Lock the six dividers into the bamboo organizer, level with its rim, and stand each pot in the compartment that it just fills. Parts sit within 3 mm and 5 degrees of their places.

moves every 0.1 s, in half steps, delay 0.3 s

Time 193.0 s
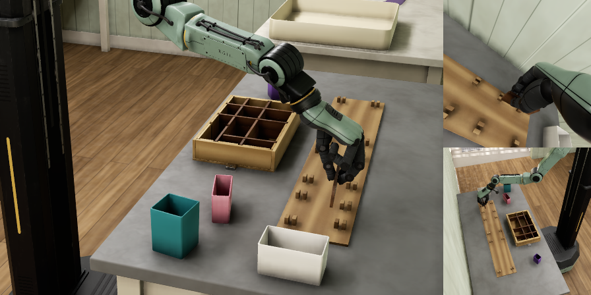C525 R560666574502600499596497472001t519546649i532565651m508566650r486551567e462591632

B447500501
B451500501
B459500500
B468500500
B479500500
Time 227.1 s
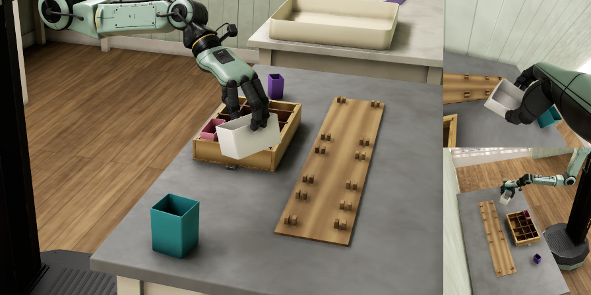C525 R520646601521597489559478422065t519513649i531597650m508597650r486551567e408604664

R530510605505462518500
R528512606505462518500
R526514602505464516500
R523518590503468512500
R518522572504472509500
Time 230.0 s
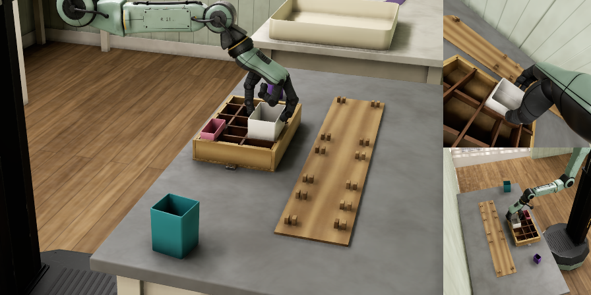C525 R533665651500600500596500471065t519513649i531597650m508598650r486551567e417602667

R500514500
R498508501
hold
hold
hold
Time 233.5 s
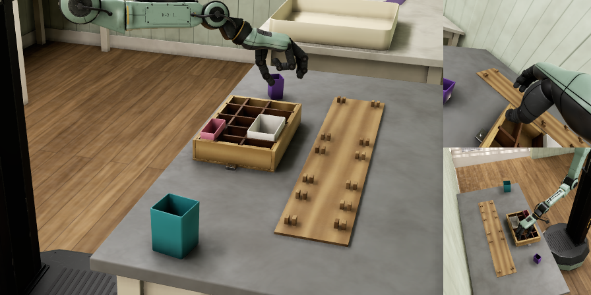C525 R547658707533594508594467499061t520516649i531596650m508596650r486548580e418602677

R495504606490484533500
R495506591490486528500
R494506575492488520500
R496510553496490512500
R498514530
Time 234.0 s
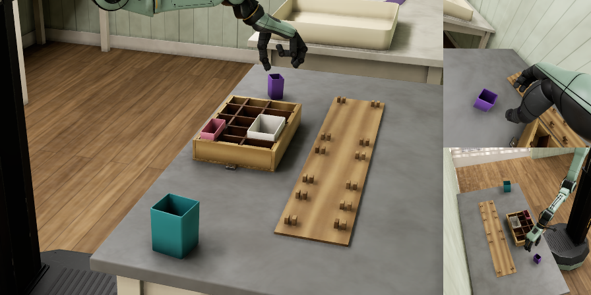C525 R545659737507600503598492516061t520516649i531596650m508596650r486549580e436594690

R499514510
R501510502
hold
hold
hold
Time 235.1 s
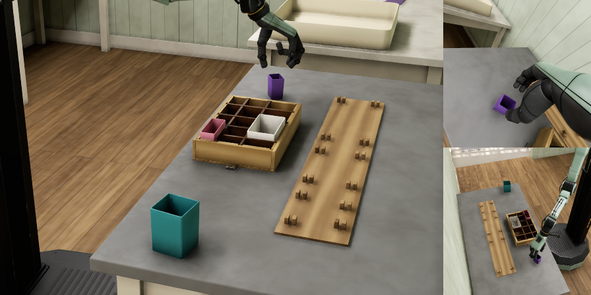C525 R544664747500600500598500521060t520517649i531596650m508595650r486549580e442590695

R498536501t500504500i500495500m500495500
R500522500t500504500i500495500m500495500
R500510500t499504500i500495500m500495500
Rt499504500i500495500m500495500
Rt500504500i500495500m500495500
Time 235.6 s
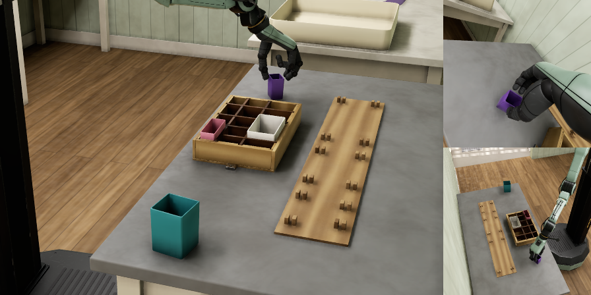C525 R545673747499600500598501522045t520523649i531587650m508587650r486549580e445588697

Rt500505500i500495500m500495500
Rt500501500i500495500m500498500
Rt500504499i500498499
Rt501511498i499496499m500496499r500500497
Rt502518496i499494498m500493497r500500496
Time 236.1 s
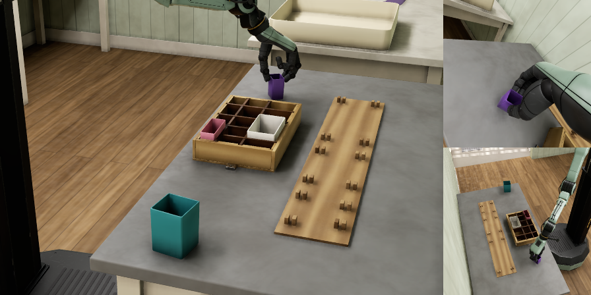C525 R545673747500600500598500521036t519527649i531581650m508581650r486549580e445588697

Rt502518496i499492498m500492497
Rt501518496i499491498m500491497r500500496
Rt501517496
Rr500500497
R500498500r500501497
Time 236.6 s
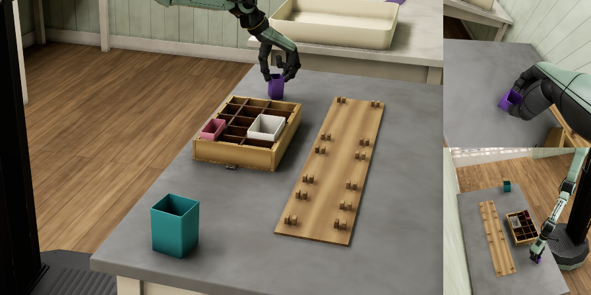C525 R545673747500600500598500521033t520529649i531581650m508581650r486549576e445588697

R500488500
R499476498m499491497r500501497
R494458487501502497500
R488444474503508493500r500501497
R479450457507514488500
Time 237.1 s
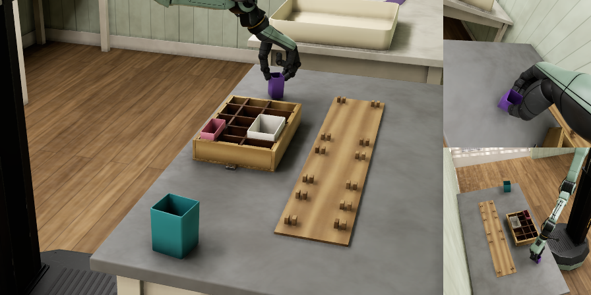C525 R544671747500600500598500521033t519529649i531581650m509581650r486550571e443589696

R473460444510518482500
R466470434513520480500r500501499
R460476424512524482500
R452482416508526490500
R450488416503526501500
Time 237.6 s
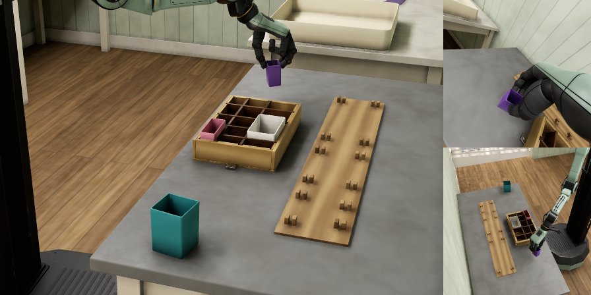C525 R539658734514599507599486508033t519529649i531581650m508581650r486551568e425599685

R447494420498526511500
R447496422493524522500
R451498429490522525500
R457502442492518520500
R466504455493514514500
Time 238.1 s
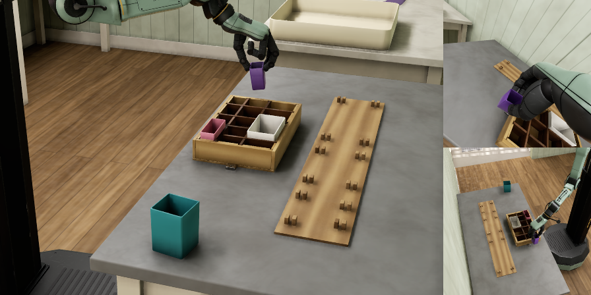C525 R525655712512599506598489484033t519529649i531581650m508581650r486551568e408604676

R475504466495510510500
R486506478497506507500
R495508492
R499508498
hold
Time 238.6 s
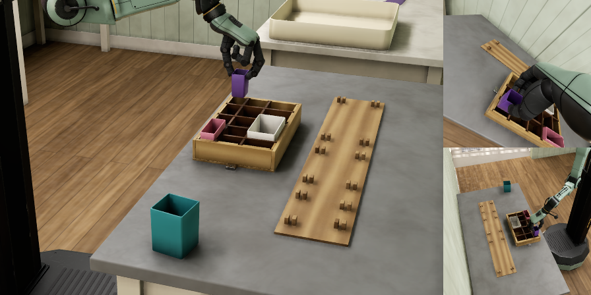C525 R516656700500600500596500472033t519529649i531581650m508581650r486551568e405604674

hold
R500500500
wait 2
R500504500
R498508501501502497500
R497512502
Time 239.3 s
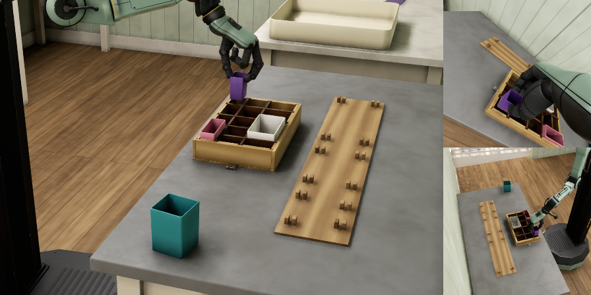C525 R515657700500600500596500472033t519529649i531581650m508581650r486551568e405604674

R497514502
R498514501
R500516500
R500520500
R500526500
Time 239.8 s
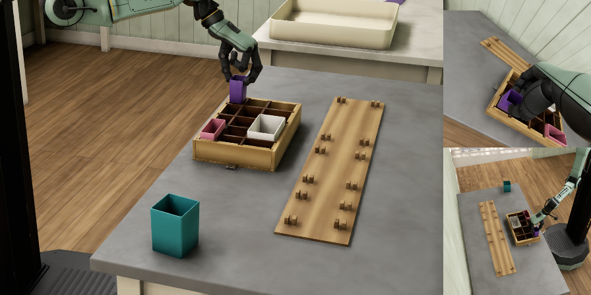C525 R515660701501600500596499472033t519529649i531581650m508581650r486551568e404605674

R500530500
R500534500
R500530500
R500524500
R500516500
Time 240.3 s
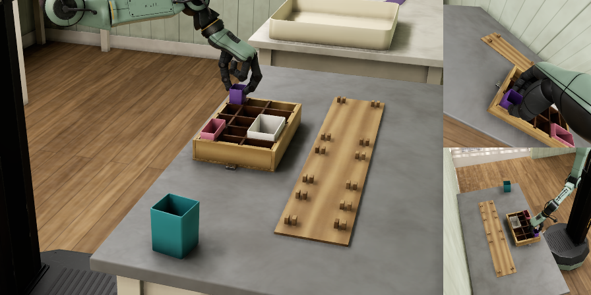C525 R515668701501600500596499472033t519529649i531581650m508581650r486551568e404605674

R500510500
hold
hold
hold
hold
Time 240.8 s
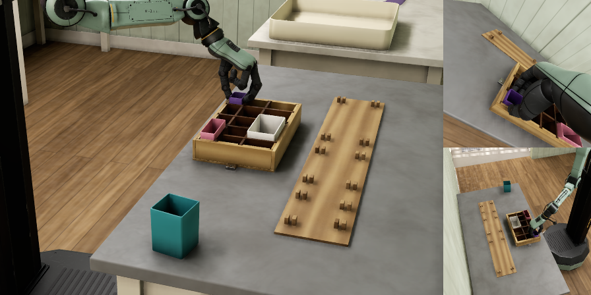C525 R515672701501600500596499472033t519529649i531581650m508581650r486551568e405604674

hold
R500502500t500509499i499495499m500495499
R500504500t500499500i500499500m500499500
R500502500i500501500m500501500
R499500498
Rt500499500i500501500m500501500
Ri500501500m500501500
Rt500495500i500506500m500506500r500500501
Rt500491500i500509500m500509500r500498505
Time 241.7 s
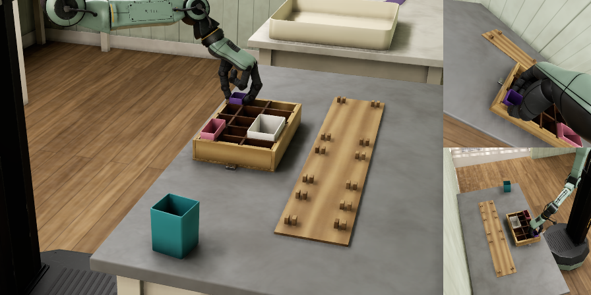C525 R515672700501600500596499472037t519526649i531582650m508583650r486551568e405605674

Rt500492500r500499506
Rt500497500r500499506
R500498500t500502500i499500500m500500499r500499506
R500486500t500499500i500503500m500503500r500499506
R499474498t500495500i500506500m500506500r500499504
R501460487502504499500t500491500i500510500m500510500r500499502
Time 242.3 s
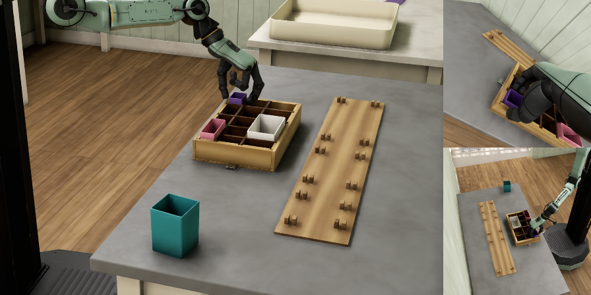C525 R515672700501600500596499472054t519519649i531591650m508592650r486550574e405605674

R501452468503510498500t500490500i500511500m500511500
R500458438506520494500t500489500i500511500m500511500r500500501
R500470412507528488500t500489500i500511500m500511500
R500478397507532486500t500491500m500508500
R499484393506534484500
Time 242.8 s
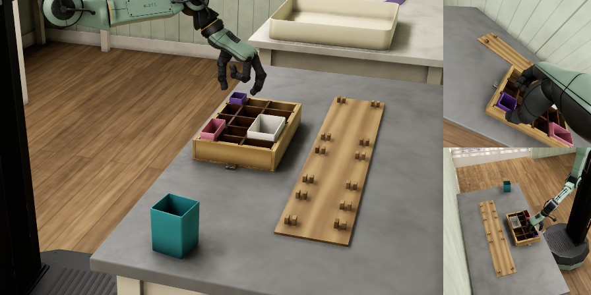C525 R515662695503600502594498466073t519511649i531602650m508602650r486548579e401605672

R498488391502534482500
R497490392502532482500
R493494395501532483500
R493494395499532484500
R490494394497532485500
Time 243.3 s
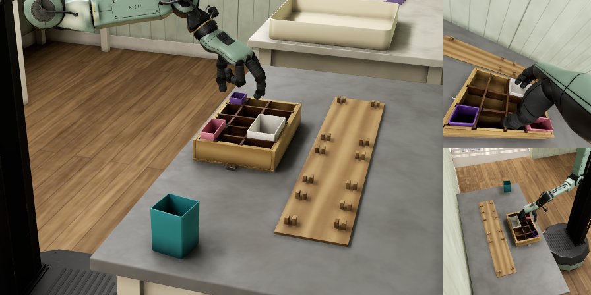C525 R516657667519598506579489439093t519500649i531611650m508612650r486549580e392605670

R488496393497532488500
R484498396496532491500
R483496394497532492500
R480496393499532496500
R479498394501532497500
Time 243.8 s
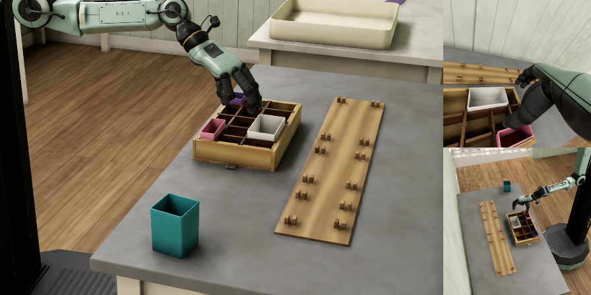C525 R513655638532595499555480419093t519500649i531611650m508612650r486549580e389605671

R477498396500532500500
R474498395501532502500
R473498396503532501500
R471498397506532501500
R468498397507530503500
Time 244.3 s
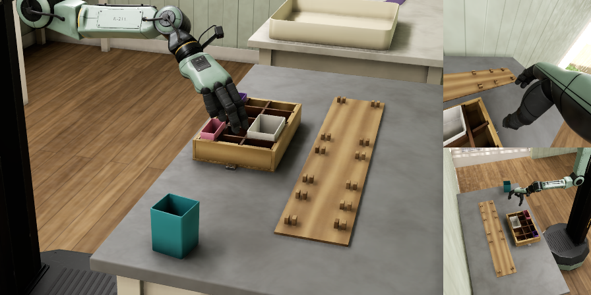C525 R507654608534594491529480406093t519500649i531611650m508612650r486549580e396605669

R467500398508530502500
R465500396510532501500
R464500397510532501500
R464500397509532499500
R462500398508532497500
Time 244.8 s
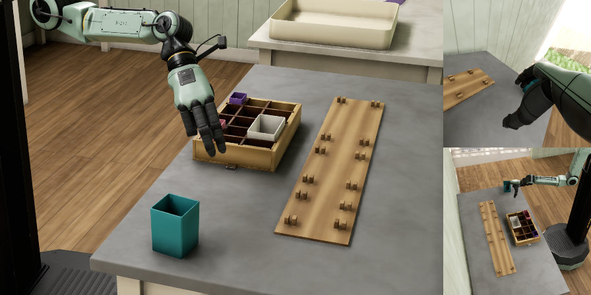C525 R498654580530595489501488401093t519500649i531611650m508612650r486549580e406604662

R460500399508532497500
R461502401505532497500
R466502412502528496500
R471504430502524496500
R479506454501518497500
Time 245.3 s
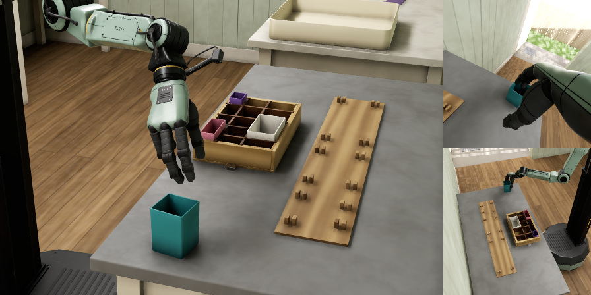C525 R488654552530595489471498404093t519500649i531611650m508612650r486549580e416600648

R487508473499510498500
R495510489497504499500
R499510496
R502506499
R500502500
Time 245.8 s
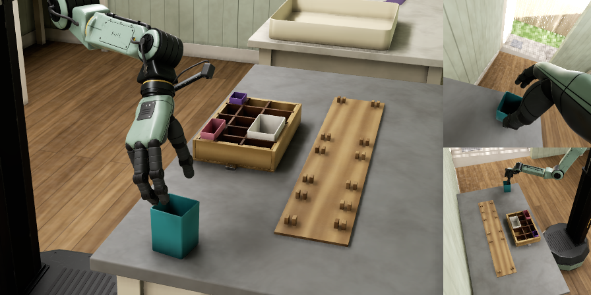C525 R482656537531594486456501410093t519500649i531611650m508612650r486549580e419598641

hold
hold
hold
R503514501t500503500i500498500m500497500
R503528501t500504500i500497500m500495500
R502540499t500504500i500497500
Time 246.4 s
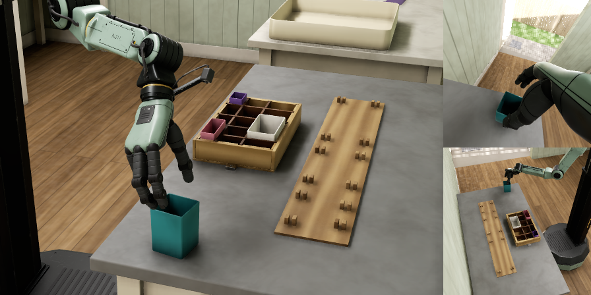C525 R482657537531594485456500410093t519500649i531611650m508612650r486549580e419598641

R500546500t500504500i500497500m500495500
R498538501t500504500i500497500m500495500
R498524501t500504500i500497500m500495500
R500512500t500504500i500497500m500495500
Rt500504500i500497500m500495500
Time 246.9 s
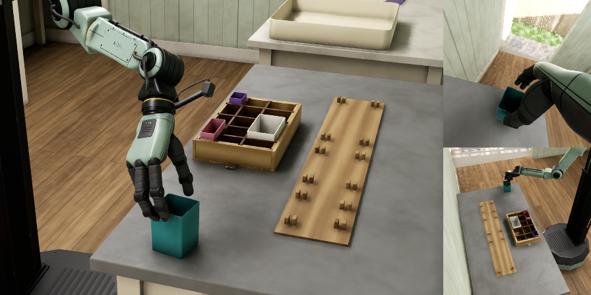C525 R482666537531594485456500410083t519505649i531608650m508606650r486549580e420597639

Rt500504500i500496500m500495500
Rt500504500m500495500
Rt500504500i500496500m500495500
Rt500499500i500496500m500499500
Ri500496500
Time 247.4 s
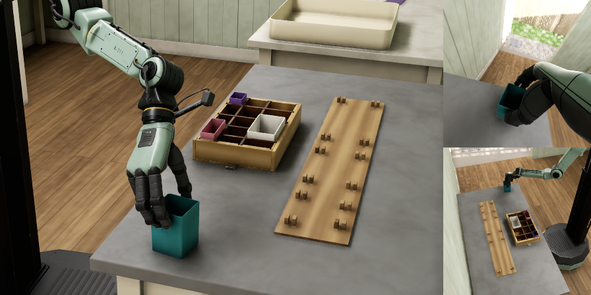C525 R482669537531594485456500410072t519510649i531603650m508598650r486549580e420597639

Ri500496500
Ri500495500
Ri500495500
Rt500502500i500500499m500499500
Rt501509500i500498499m500496499r500500498
Rt501516499i500495499m500493498r500500496
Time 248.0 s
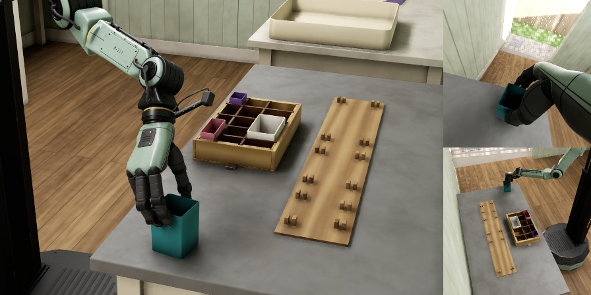C525 R482669537531594485456500410069t519509649i531596650m508597650r486549580e420597639

Rt501518499i499492500m500492498
R500498500r500500496
R500488500t501518498i499490499m500490498r500500497
R501474502r500500497
R507454510500496500500t501517499r500501497
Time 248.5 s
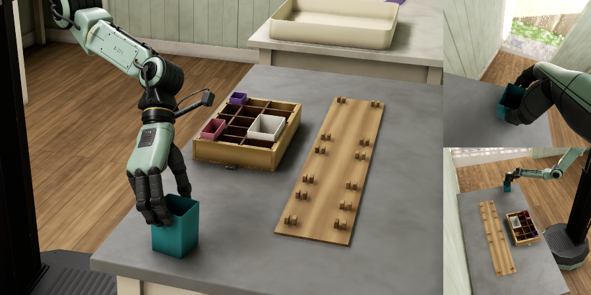C525 R482669537531594485456500410065t520512649i531596650m508596650r486549576e420597639

R514440522500490500500t501518499r500501497
R530442545500482500500
R543452570500472500500r500501497
R551462581500466500500
R553472585502466499500
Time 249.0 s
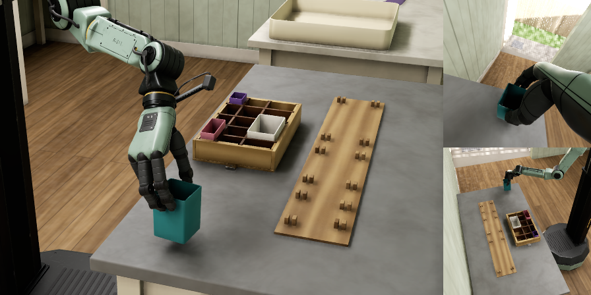C525 R484658541532594486460500408065t519511649i531595650m509595650r486550571e418599644

R552480588502466499500r500501498
R551484589500464500500
R549486590502464499500
R547488591502464499500
R549490593502464499500
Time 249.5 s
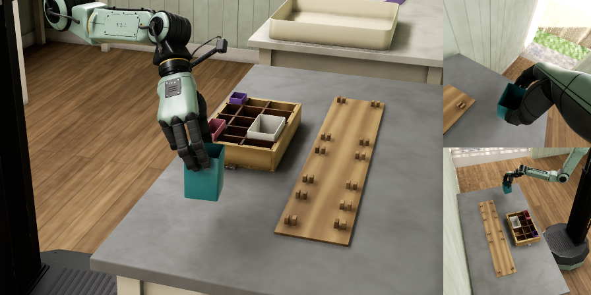C525 R498649564534594496490500401065t519511649i531595650m509595650r486551568e413602654

R547492594502464499500
R546492592502464499500
R544494593502464499500
R544494596502464499500
R542496597502464499500
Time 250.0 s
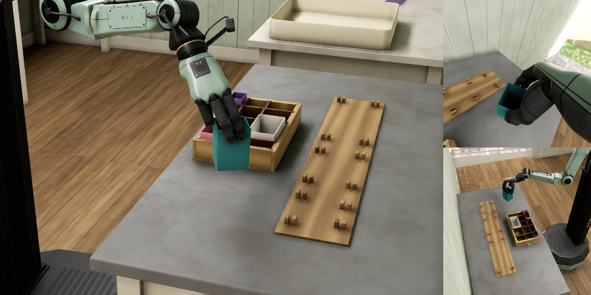C525 R511646590533594508524500403065t519511649i531595650m509595650r486551567e409604661

R542498597502464499500
R540498598502464499500
R539498599502464499500
R537500597502464499500
R536500599502464499500
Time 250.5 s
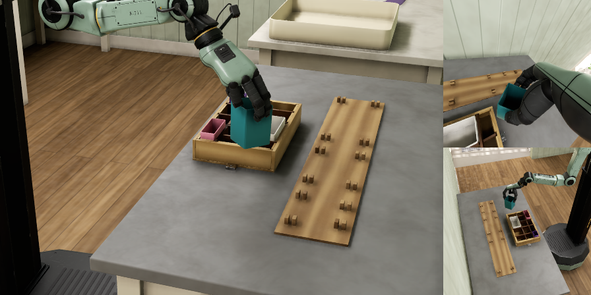C525 R523645617529594518554500416065t519511649i531595650m509595650r486551567e408604664

R534502600503464501500
R534504600503464501500
R532504601502464499500
R530506600502464499500
R529508598502466499500
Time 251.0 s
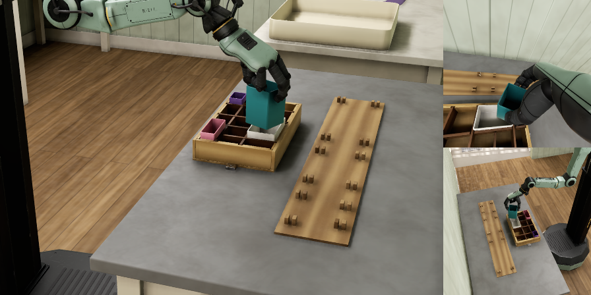C525 R532645644520594527579500439065t519511649i531595650m509595650r486551567e412603666

R524510585502470499500
R519512569502476499500
R512516544502484499500
R507518522502492499500
R503516508
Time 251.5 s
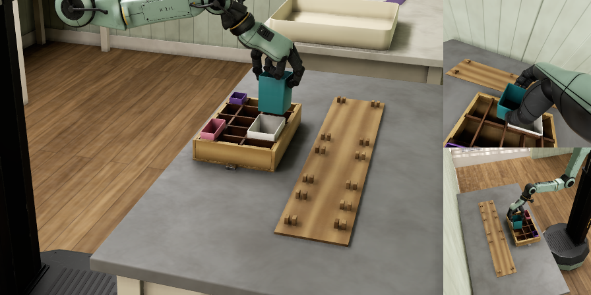C525 R539647670511594532594500466065t519511649i531595650m509595650r486551567e418602668

R499512503
hold
hold
R501500497500498500500
hold
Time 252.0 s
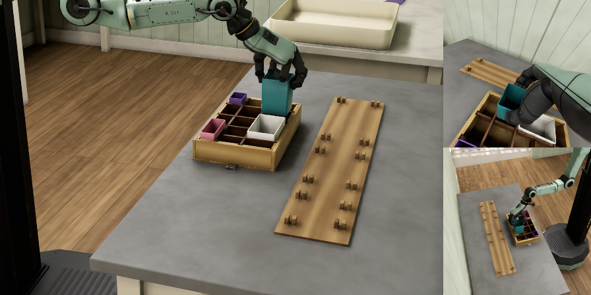C525 R540651675510594533596500471065t519511649i531595650m509595650r486551567e419602668

hold
hold
R498502501
R498508501501502502500
R500512500
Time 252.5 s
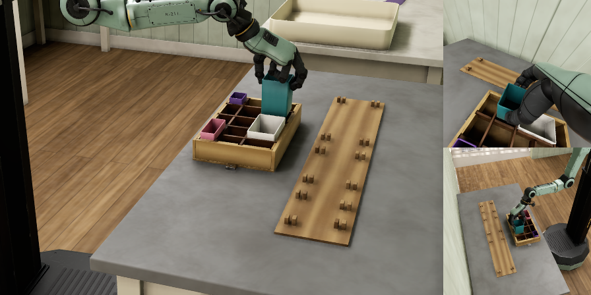C525 R540652674510594533596500472065t519511649i531595650m509595650r486551567e419602668

R500512500
R500512500
R498512501
R500512500
R500516500
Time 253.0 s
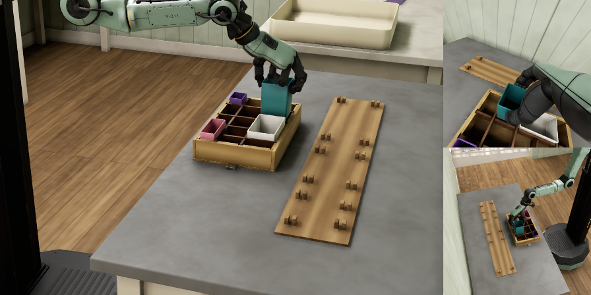C525 R540655675509594533596501471065t519511649i531595650m509595650r486551567e419602668

R500522500
R500528500
R500532500
R499534498
R497528499
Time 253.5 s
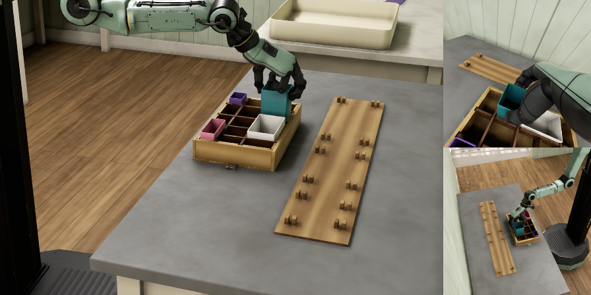C525 R540660675509594533596501471065t519511649i531595650m509595650r486551567e419602668

R500520500
R500514500
R500506500
hold
Rm499492499
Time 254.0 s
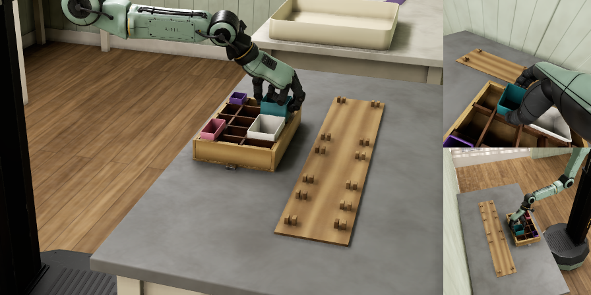C525 R540667675509594533596501471065t519511649i531595650m509595650r486551567e420602668

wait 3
R500506500t501509500i500496500m500496500
R500508500t500499500i500499500m500499500
R498506501i500501500m500501500
R498504501
Rt499500500i500501500m500501500
R500498500t500499500i500501500m500501500
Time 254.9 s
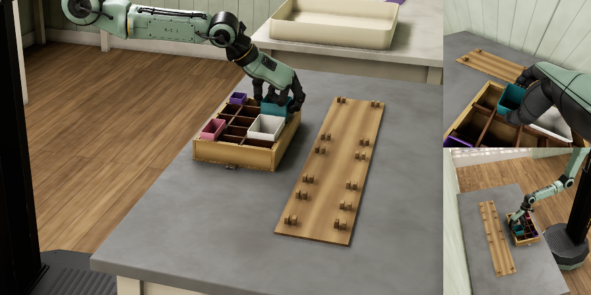C525 R540668675509594533596501471068t520509649i531596650m508596650r486551567e420602668

Rt500495500i500506500m500506500r500500501
Rt500493500i500510500m500511500r500498506
Rt500494500i500510500r500499506
Rt500499500i500506500r500499506
R502498499i500502500r500499506
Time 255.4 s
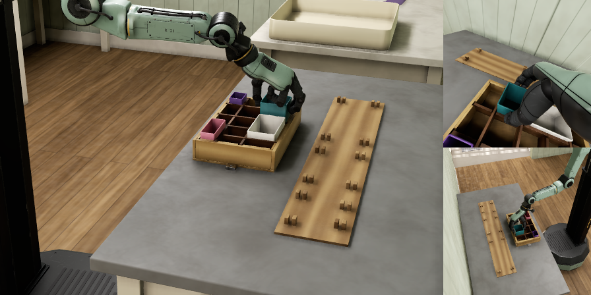C525 R540668675509594533596501471078t519505649i531602650m508602650r486551569e420602668

R500486500t500502500r500499506
R500470500r500499504
R500444500
R497420499496498498500
R491406501485490491500r500500501
